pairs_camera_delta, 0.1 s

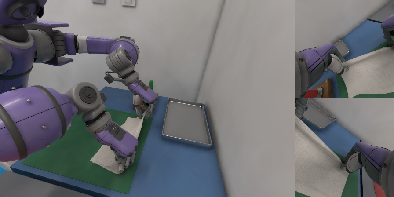R -70 185 439, -8 87 48, 96 20 -21, 0, tips 15 38 124, 17 53 125, 7 45 64, -10 43 57. L -17 68 570, -9 87 48, -96 -19 18, 0, tips 16 -39 123, 17 -53 124, 6 -45 63, -11 -43 55. Base. Camera 397, 9 -87 -48

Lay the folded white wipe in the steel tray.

R: position x=+0 y=-4 z=-2 thumb thumb_x=+1 thumb_y=+11 thumb_z=-3 index index_x=+1 index_y=-11 index_z=-4 middle middle_x=+0 middle_y=+0 middle_z=-1 ring ring_x=+0 ring_y=+0 ring_z=-1 | L: position x=+0 y=+0 z=+0 thumb thumb_x=+1 thumb_y=-7 thumb_z=-2 index index_x=+1 index_y=+8 index_z=-3 middle middle_x=+0 middle_y=+0 middle_z=+0 ring ring_x=+0 ring_y=+0 ring_z=+0 | base forward=+0 left=+0 turn_left=+0.0
